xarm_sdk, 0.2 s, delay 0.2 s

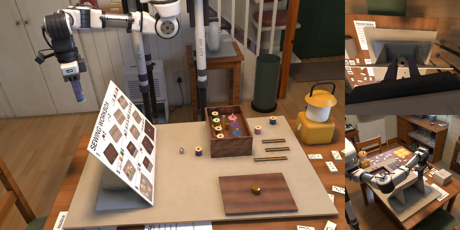R 670 -291 345, 0 0 -100, -96 -26 0, 27. Base. Camera 1497 55 789, -83 -5 -56, 1 100 -9
arm.set_servo_cartesian([669.8, -290.9, 345.3, -179.9, -0.3, -74.7])
arm.set_gripper_position(207)
base.move(0.0, 0.0, 0.0)

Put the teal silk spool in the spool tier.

arm.set_servo_cartesian([665.8, -192.9, 349.3, -179.7, 0.2, -69.0])
arm.set_gripper_position(170)
base.move(-0.1, 0.1, 0.0)
